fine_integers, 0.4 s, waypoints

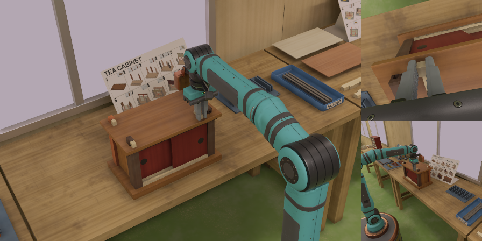R 604 43 1035, 0 0 -100, -15 99 0, 13. Base. Camera -668 596 2042, 75 -28 -59, -38 -92 -5
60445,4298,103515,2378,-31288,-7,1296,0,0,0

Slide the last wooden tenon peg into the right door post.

56429,259,103640,2514,-31268,-5,0,-12,11,-1
